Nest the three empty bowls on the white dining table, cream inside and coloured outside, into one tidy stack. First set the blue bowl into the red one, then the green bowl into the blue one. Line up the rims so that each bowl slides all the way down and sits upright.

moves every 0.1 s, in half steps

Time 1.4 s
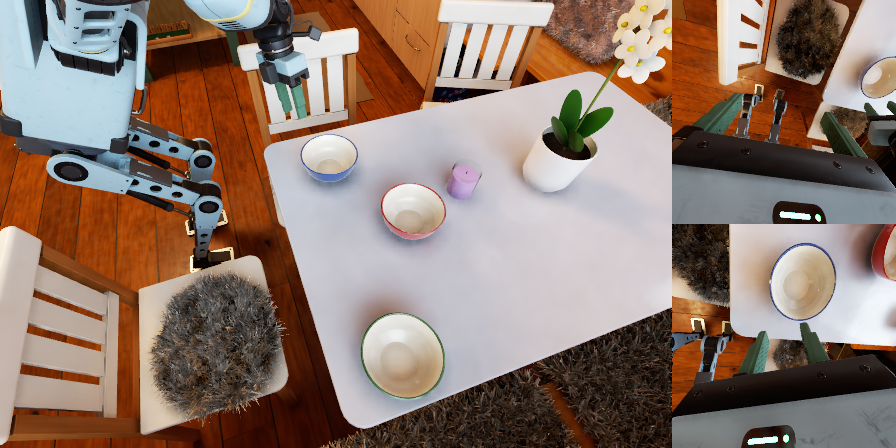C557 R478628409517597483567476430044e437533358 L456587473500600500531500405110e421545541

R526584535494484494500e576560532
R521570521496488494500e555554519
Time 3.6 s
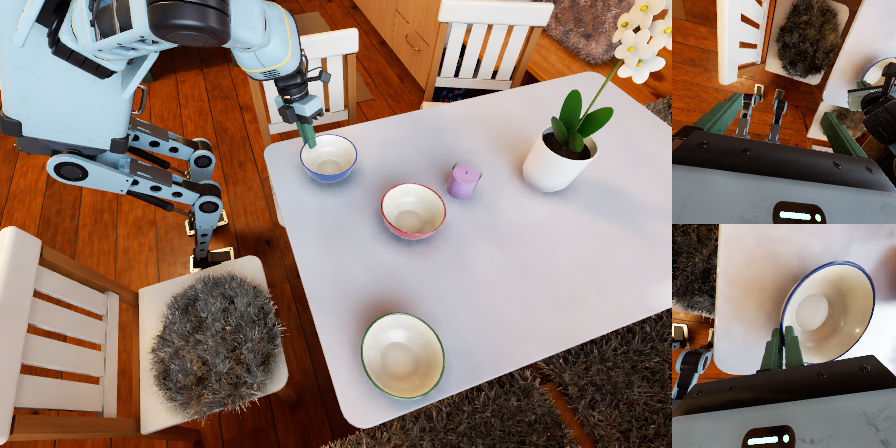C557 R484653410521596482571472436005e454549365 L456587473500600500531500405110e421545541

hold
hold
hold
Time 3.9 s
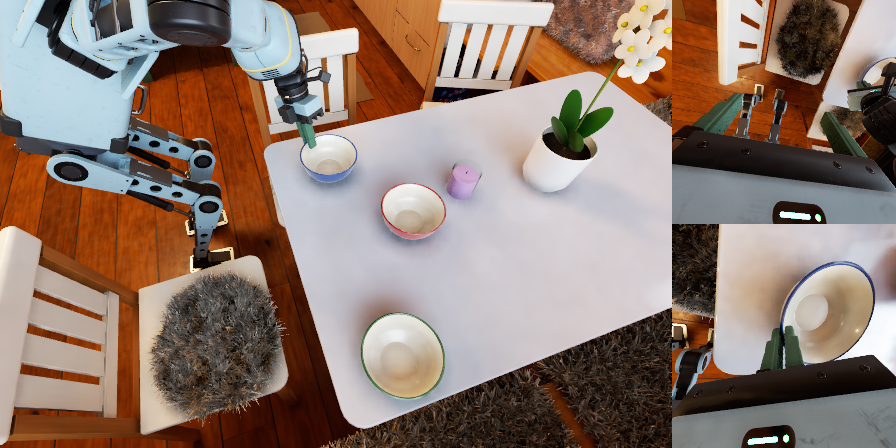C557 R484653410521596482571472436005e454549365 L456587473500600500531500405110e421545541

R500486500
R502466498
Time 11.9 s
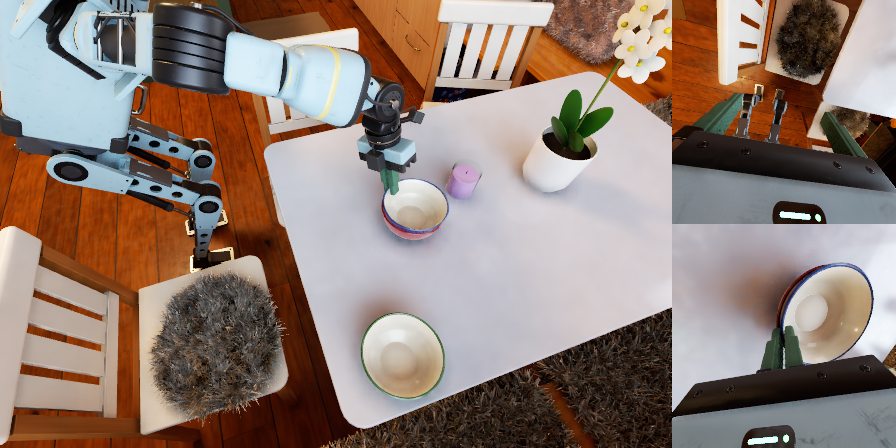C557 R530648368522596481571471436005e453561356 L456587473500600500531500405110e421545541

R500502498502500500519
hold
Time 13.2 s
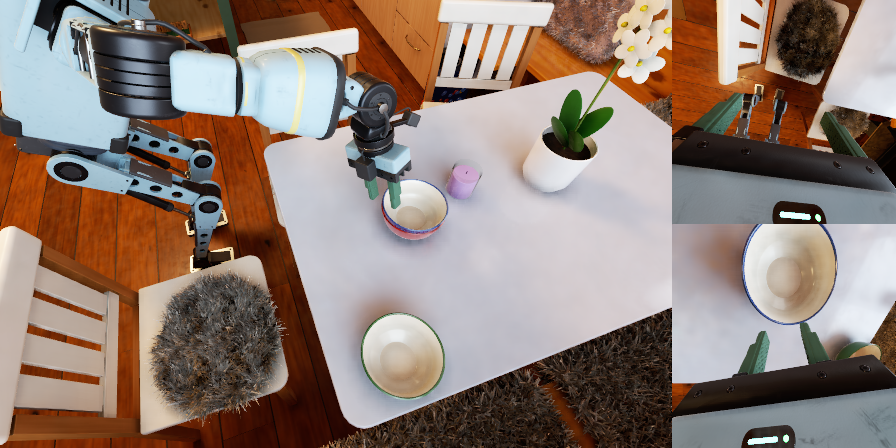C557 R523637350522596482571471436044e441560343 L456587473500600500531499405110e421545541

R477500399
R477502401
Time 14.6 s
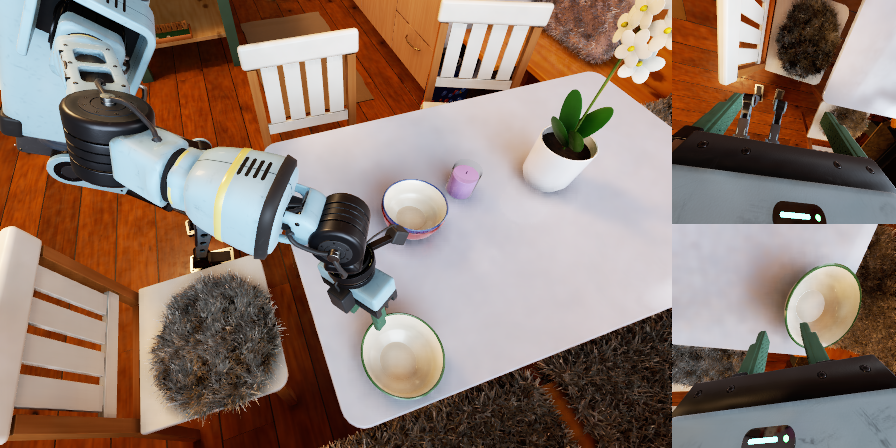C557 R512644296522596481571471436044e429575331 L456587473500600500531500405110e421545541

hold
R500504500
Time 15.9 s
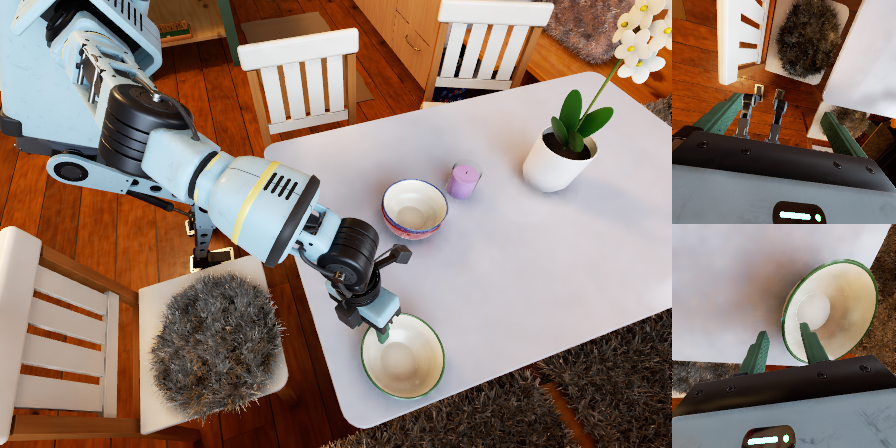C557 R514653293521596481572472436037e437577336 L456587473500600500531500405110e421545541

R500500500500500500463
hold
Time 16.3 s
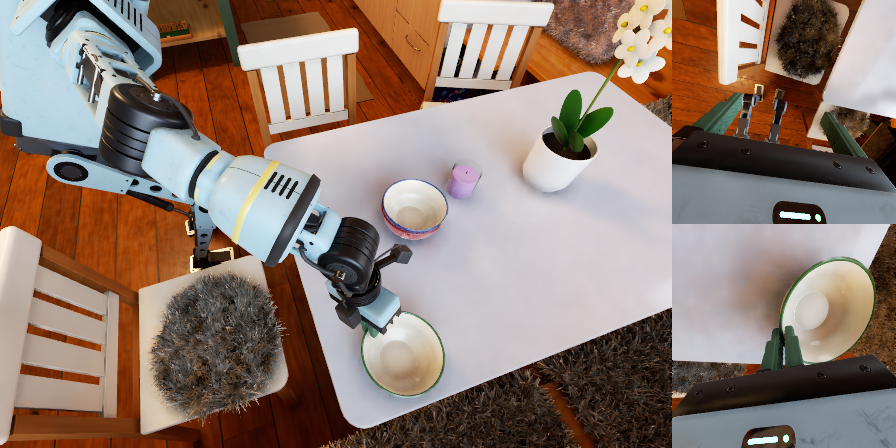C557 R514653292521596480571471436005e437577336 L456587473500600500531499405110e421545541

hold
hold
R500486502
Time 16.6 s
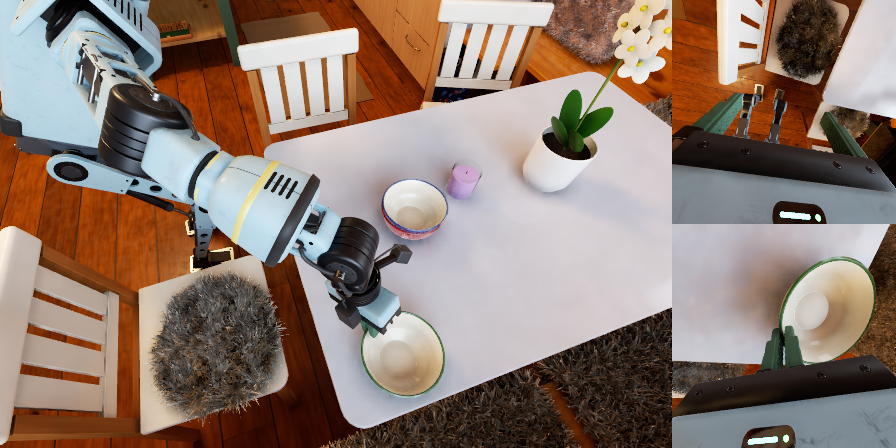C557 R514653292521596480571471436005e437577336 L456587473500600500531500405110e421545541

R500468504
R502444508
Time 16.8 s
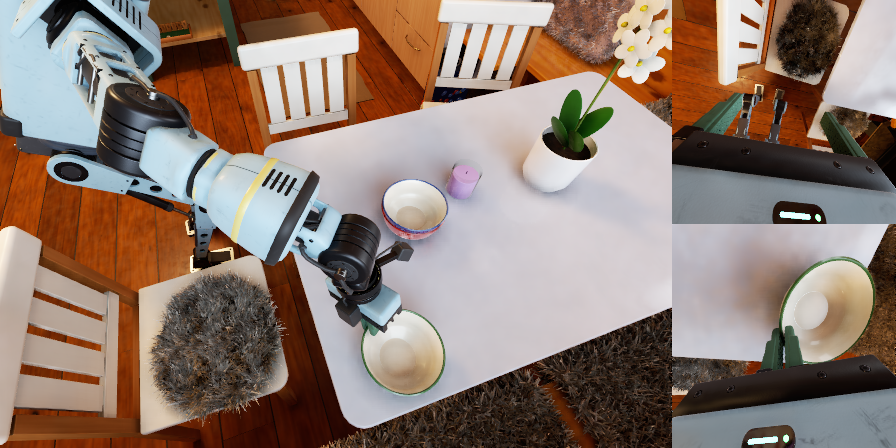C557 R514650293520596481572472436005e436575336 L456587473500600500531500405110e421545541

R505426518
R508420540
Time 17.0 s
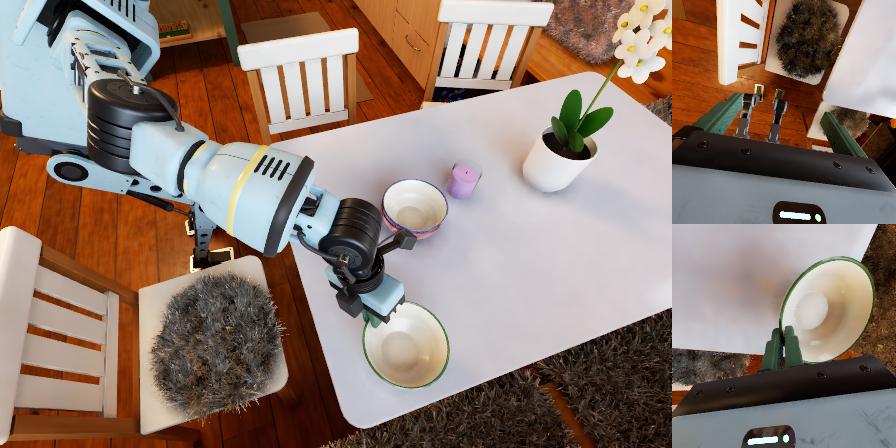C557 R514644294520596481572472436005e434573335 L456587473500600500531500405110e421545541

R511426559
R516442575
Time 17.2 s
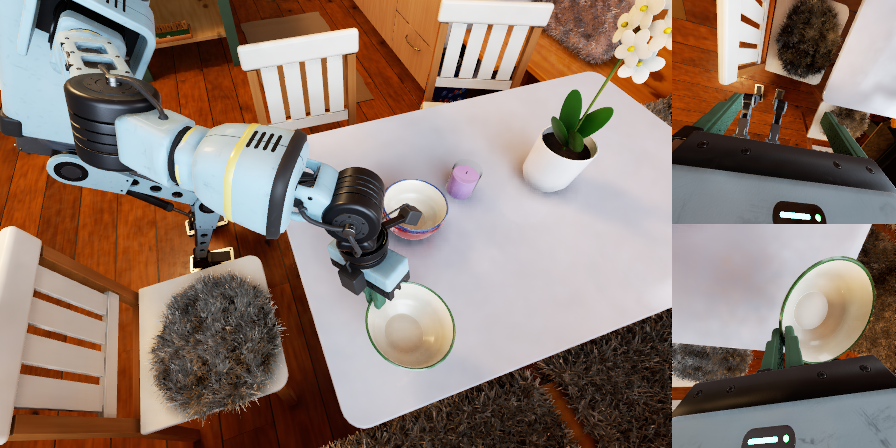C557 R516634301520596481571472436005e431570333 L456587473500600500531500405110e421545541

R519458589
R519474595
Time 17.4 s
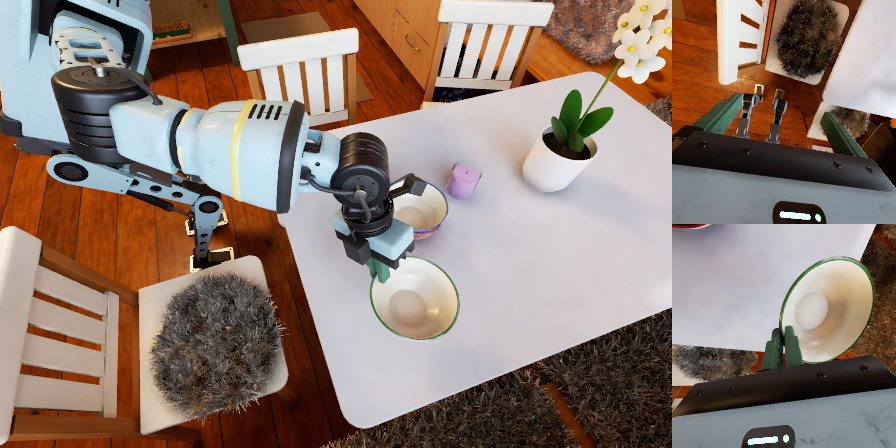C557 R518630311520596481571472436005e431567334 L456587473500600500531500405110e421545541

R521484597
R521492599
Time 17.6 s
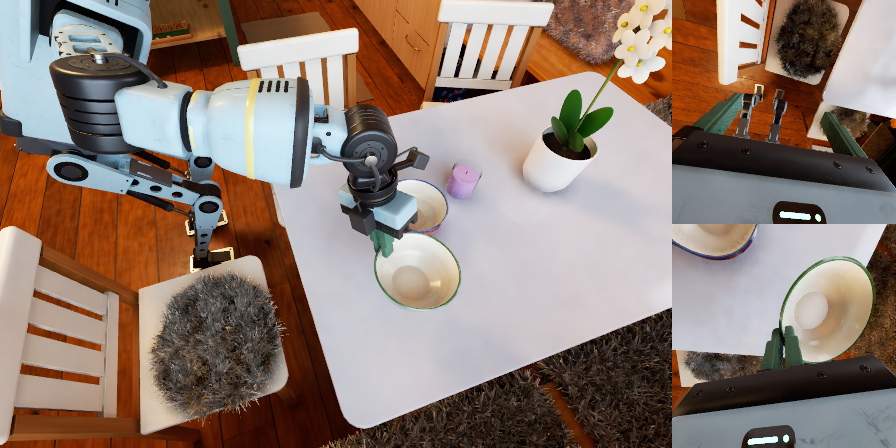C557 R520628321520596481571472436005e433564335 L456587473500600500531500405110e421545541

R519496599
R519498599
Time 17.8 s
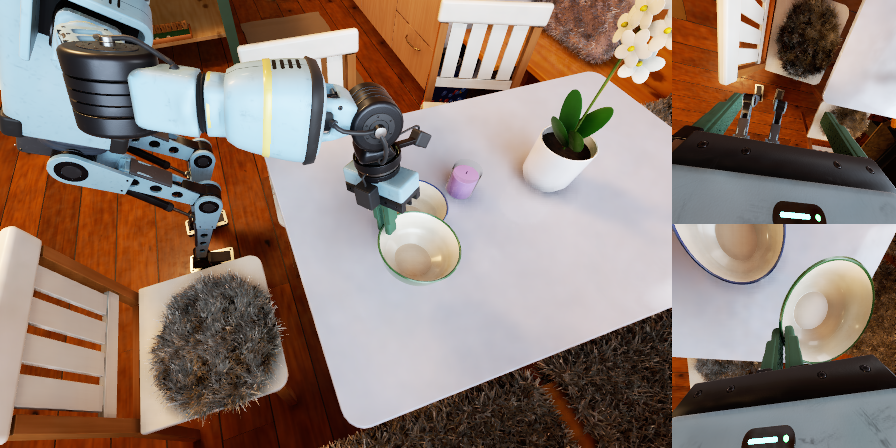C557 R522628332520596481571472436005e435561338 L456587473500600500531500405110e421545541

R519500599
R519502599498500500500
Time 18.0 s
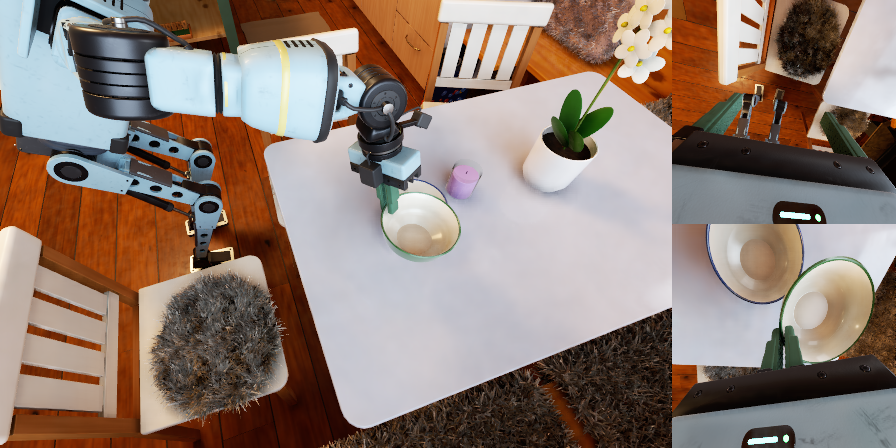C557 R524628341520596481571472436005e439558342 L456587473500600500531500405110e421545541

R519502595
R517504589
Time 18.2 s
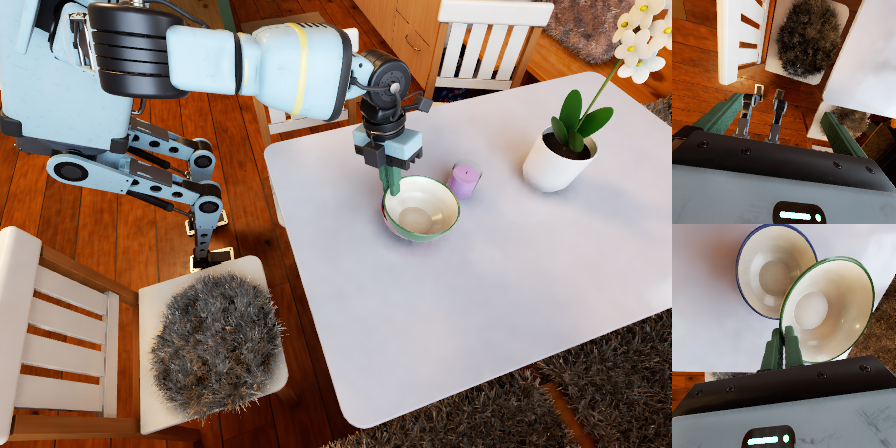C557 R527628354520596481571472436005e443555347 L456587473500600500531500405110e421545541

R512508573
R511508555
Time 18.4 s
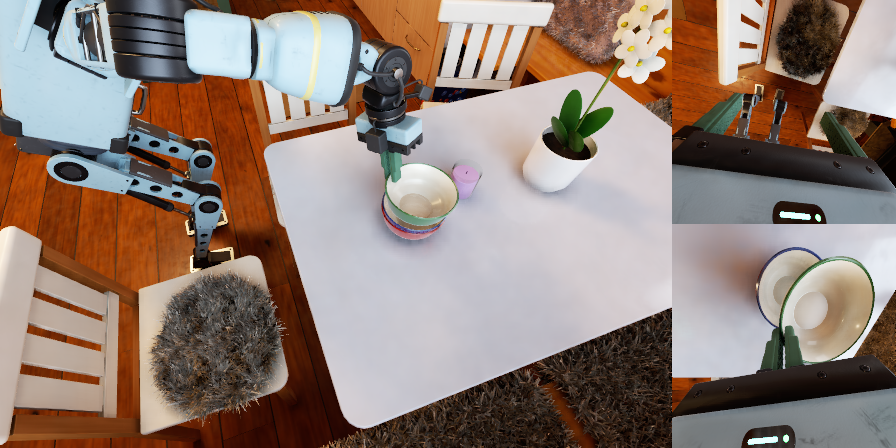C557 R528629362520596481571472436005e447554352 L456587473500600500531500405110e421545541

R508506538
R503502518
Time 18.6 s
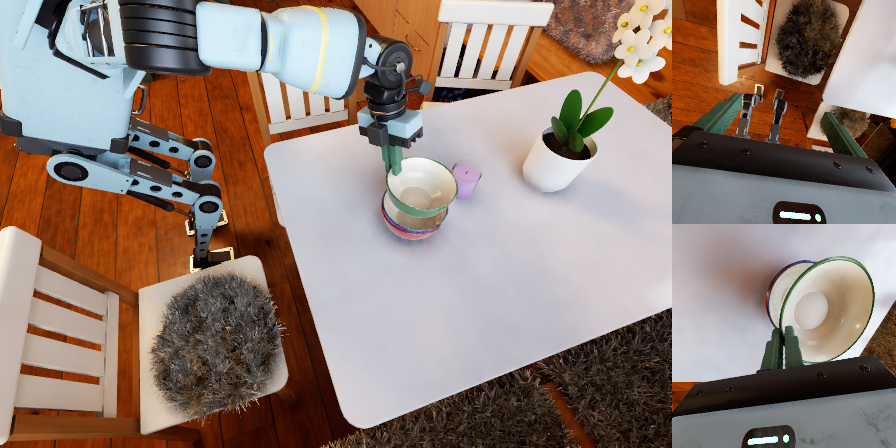C557 R529630367520596481571472436005e449553354 L456587473500600500531500405110e421545541

R500498506
hold
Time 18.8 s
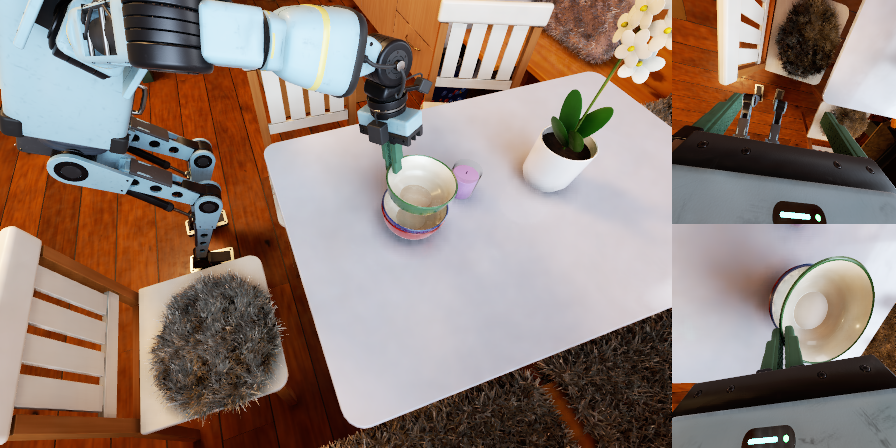C557 R529630368520596481572472436005e449553355 L456587473500600500531500405110e421545541

hold
R502518496500500496500
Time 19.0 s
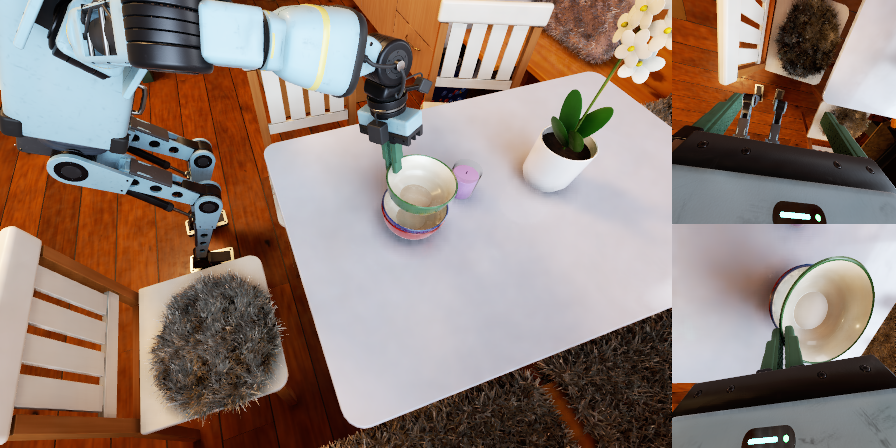C557 R529631368521596481571472436005e449553355 L456587473500600500531500405110e421545541

R504538496
R504550496
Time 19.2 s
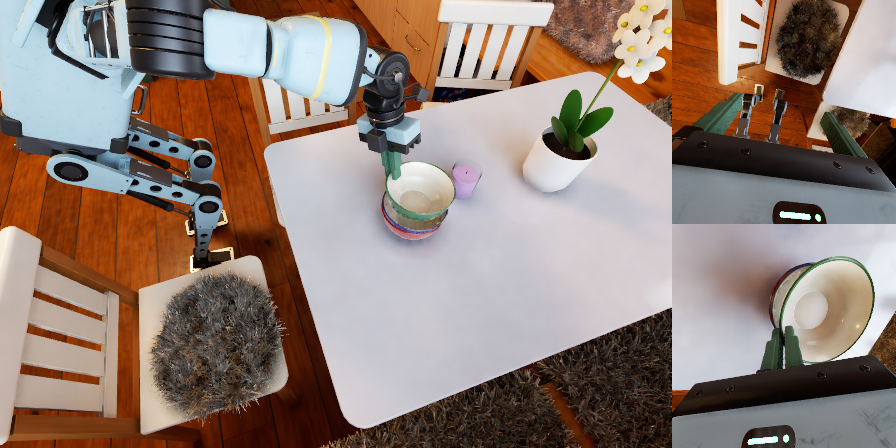C557 R530636367521596481571472436005e450555354 L456587473500600500531500405110e421545541

R504550500500498496500
R500540500
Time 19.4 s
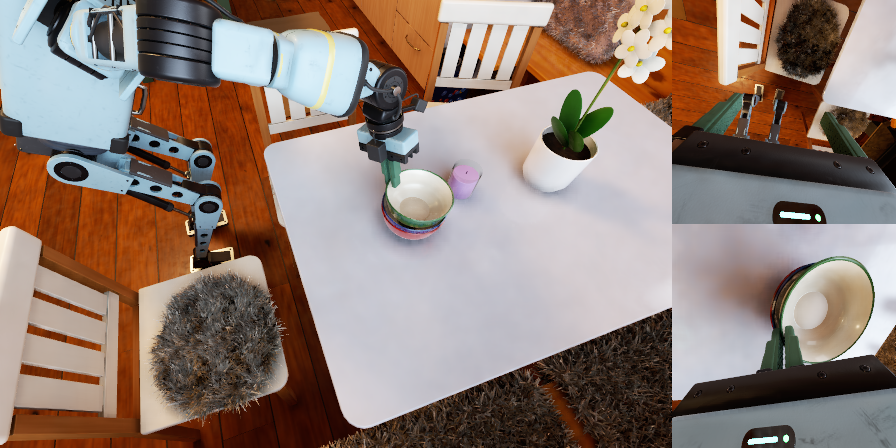C557 R530641367522596481571471436005e451557355 L456587473500600500531500405110e421545541

R498528500
R500518500
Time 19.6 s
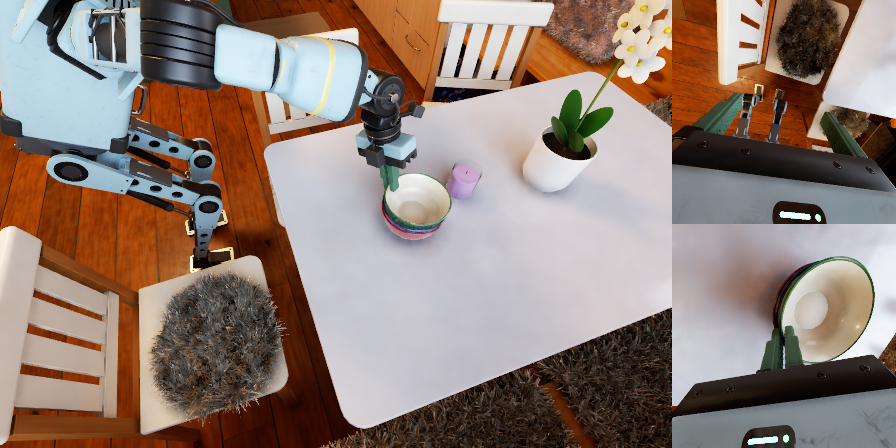C557 R530645367523596481571471436005e451559355 L456587473500600500531500405110e421545541

R502512500
R502508498
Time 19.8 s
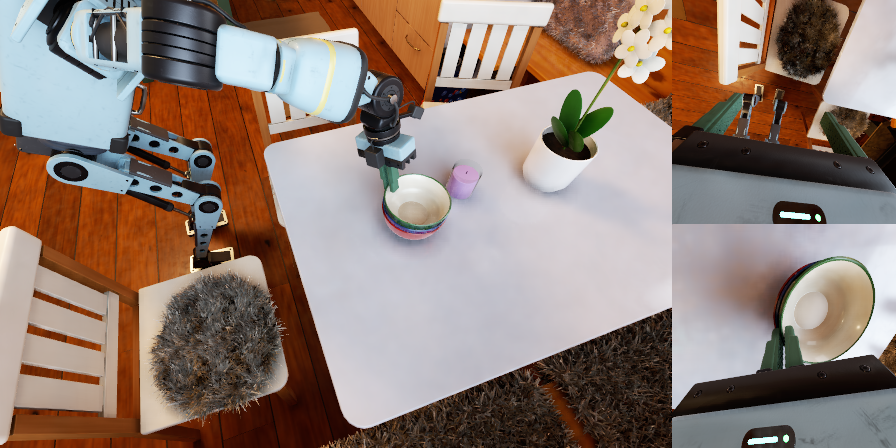C557 R530645367523595481571470436005e452559355 L456587474500600500531499405110e421545541

hold
hold
R502500500500500500500
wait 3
R500498500
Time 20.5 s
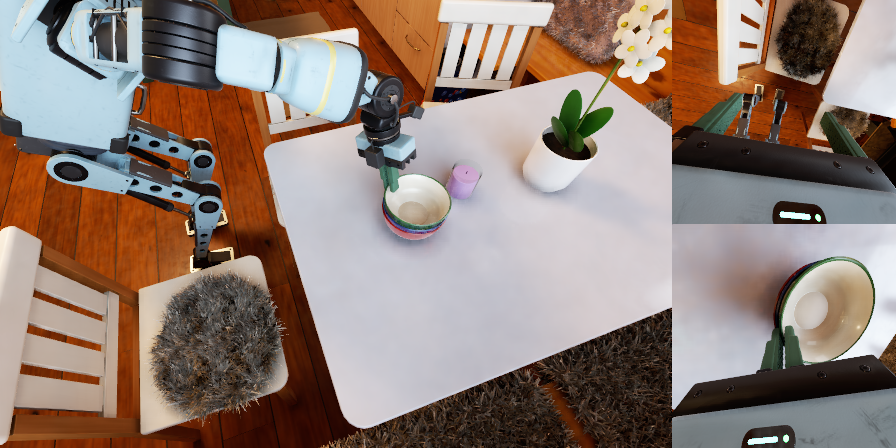C557 R530645367523595481571470436005e452559355 L456587473500600500531500405110e421545541

hold
hold
hold
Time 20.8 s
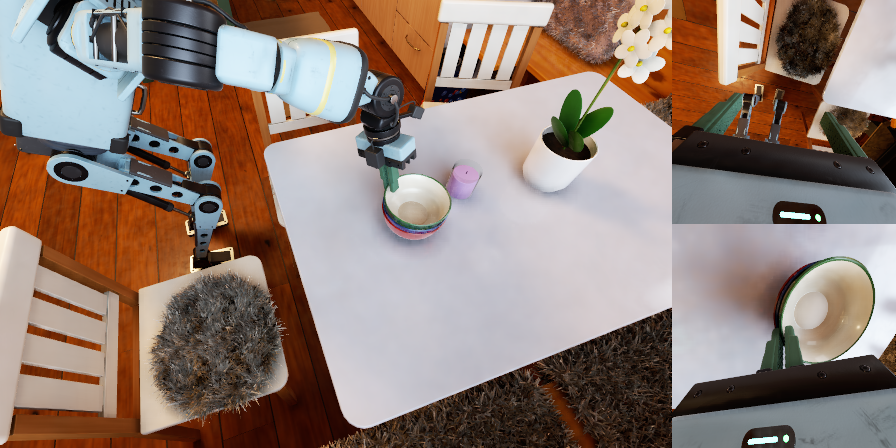C557 R530645367523595481571470436005e452559355 L456587473500600500531500405110e421545541

R500500500500500500519
hold
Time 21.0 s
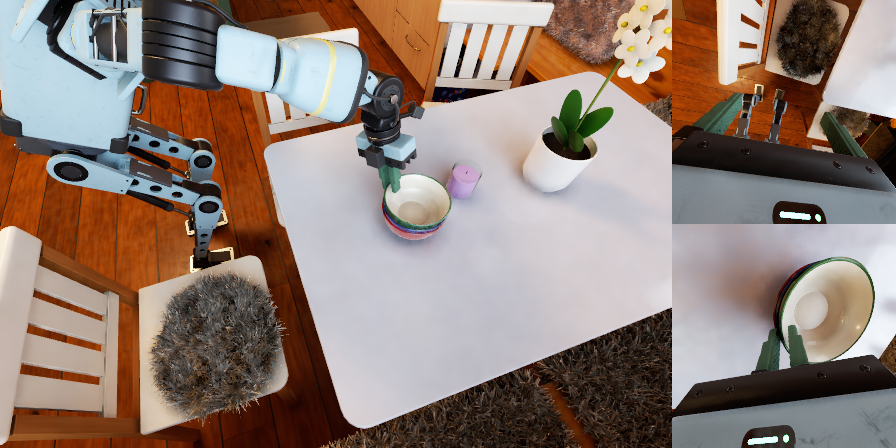C557 R530645367523596481571470436020e452559355 L456587473500600500531500405110e421545541

hold
hold
R500498500
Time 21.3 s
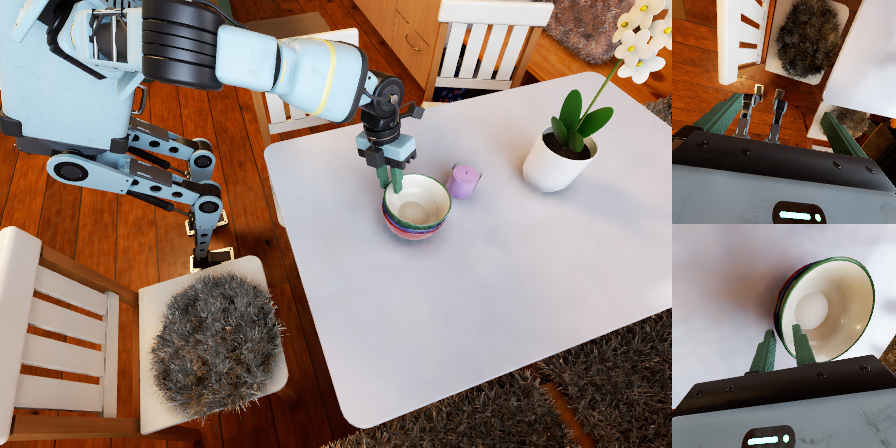C557 R530645367523595481571470436024e452559355 L456587473500600500531500405110e421545541

R496486502500500502500
R490470505500500502540
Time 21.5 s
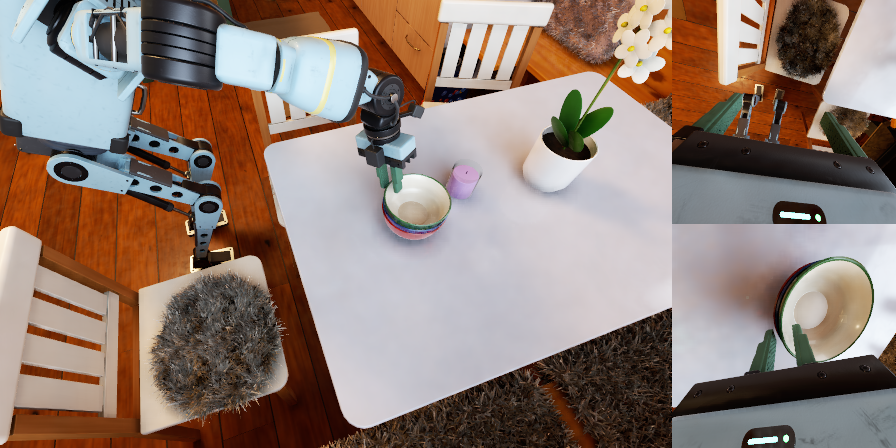C557 R529644367522596481571471436024e451558355 L456587473500600500531500405110e421545541

R482444509500500500540
R473424513500500500540
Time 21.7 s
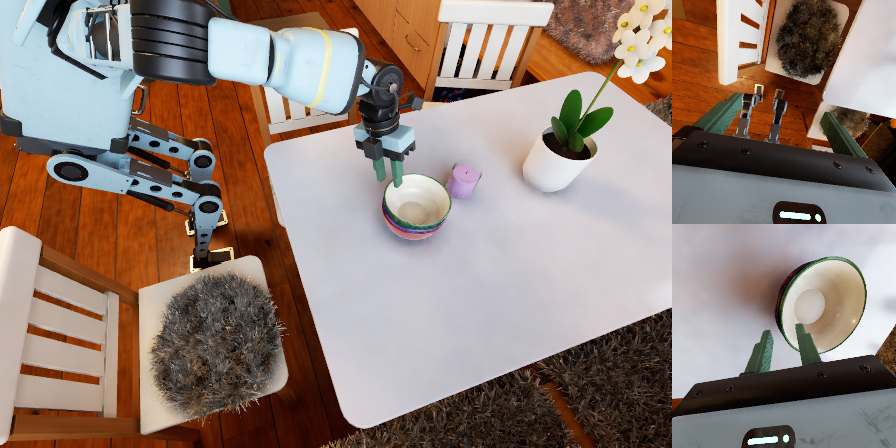C557 R528638368523596481571471436039e449556353 L456587473500600500531500405110e421545541

R459416512500500500540
R449422511500500500540
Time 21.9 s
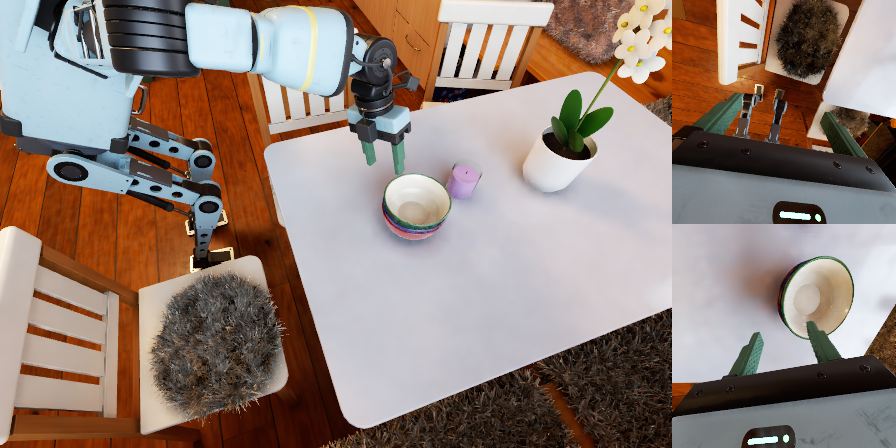C557 R525631370523596481571471436061e444552350 L456587473500600500531500405110e421545541

R446432509500500500540
R448444505498500502527
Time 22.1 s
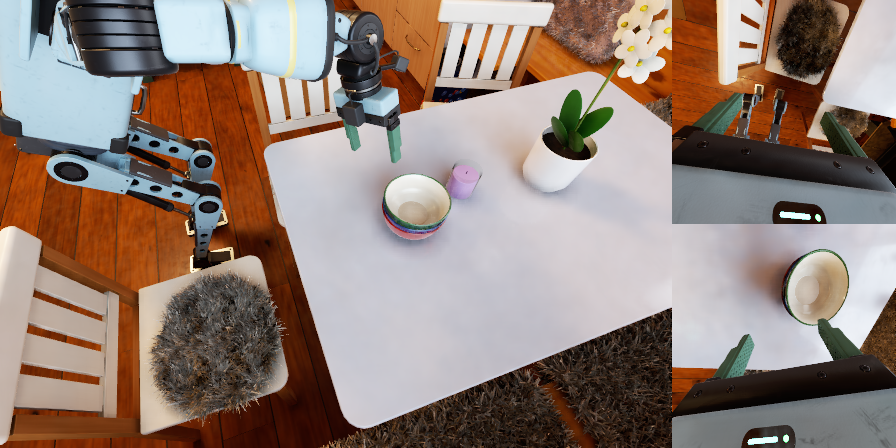C557 R518621371523595482571470436097e439549346 L456587473500600500531499405110e421545541

R458460502
R470474502
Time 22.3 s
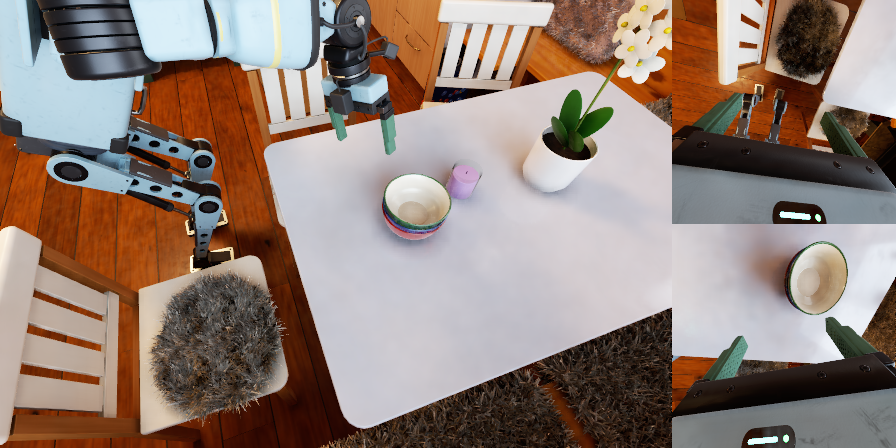C557 R513616372523595481571470436110e435548344 L456587473500600500531499405110e421545541

R484488501
hold
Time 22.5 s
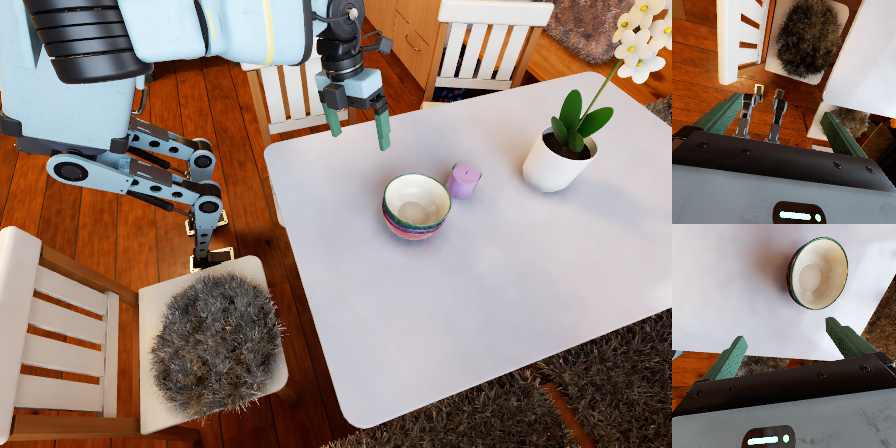C557 R511614372523596481571471436110e434548343 L456587473500600500531499405110e421545541

hold
hold
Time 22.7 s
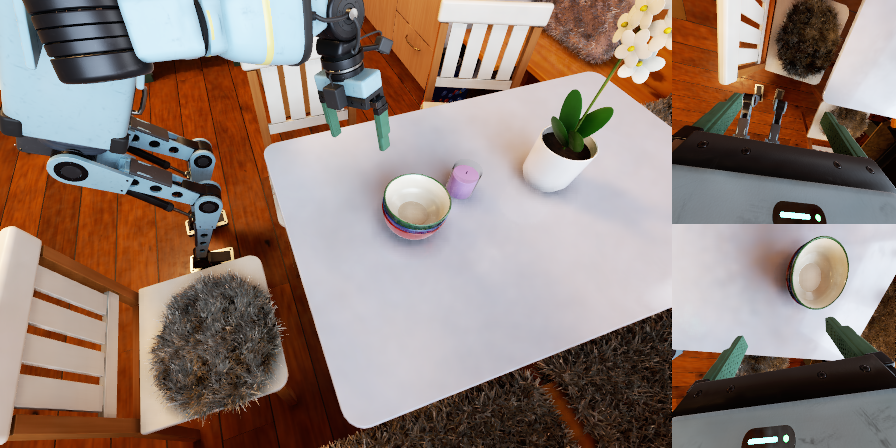C557 R511614372522596481571471436110e434548343 L456587473500600500531500405110e421545541

hold
hold
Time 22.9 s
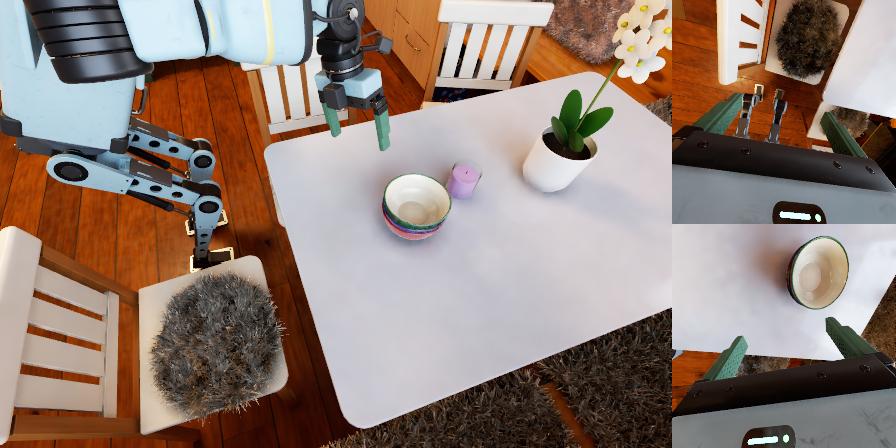C557 R511614372522596481571471436110e434548343 L456587473500600500531500405110e421545541

hold
hold
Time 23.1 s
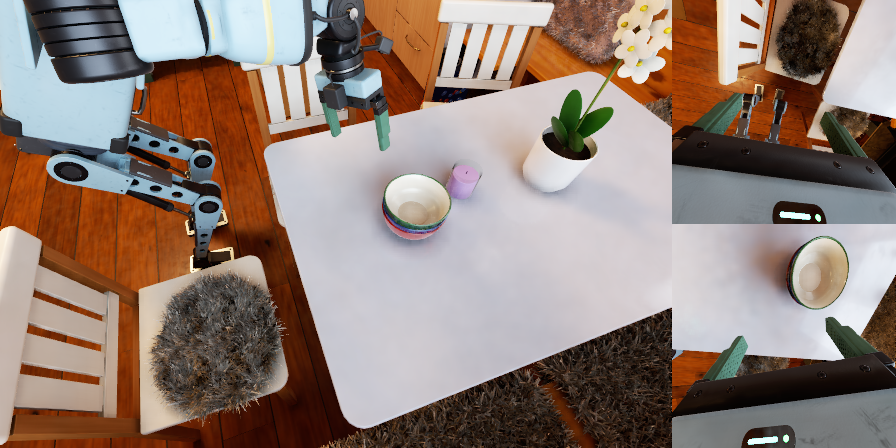C557 R511614372522596481571471436110e434548343 L456587473500600500531500405110e421545541

hold
hold
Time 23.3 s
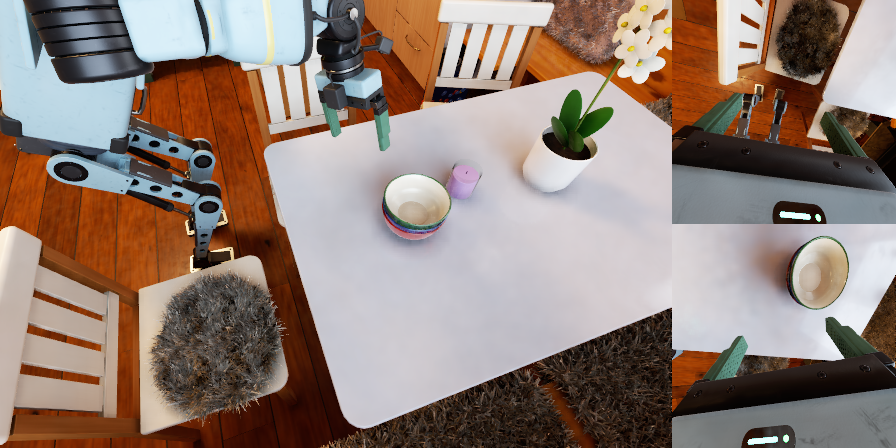C557 R511614372522596481571471436110e434548343 L456587473500600500531500405110e421545541

done
